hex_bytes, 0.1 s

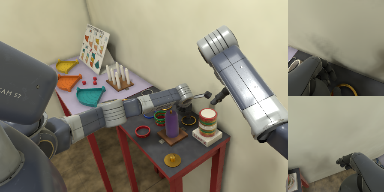R 214 399 507, -15 93 34, 96 21 -16, 96, tips 15 -12 123, 21 106 124, 4 106 125, -13 107 122, -28 104 102. L 136 710 856, 7 100 -1, -6 0 -100, 7, tips 17 -31 106, 18 -63 108, 6 -44 74, -9 -40 66, -21 -39 59. Base. Camera 718, -7 55 83, 99 12 0

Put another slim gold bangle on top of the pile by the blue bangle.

8008008008008008000008008008008008008008008008008008008008008008007FC80282F800800800FC28007E6800800820800800800800800800800800800800800800800
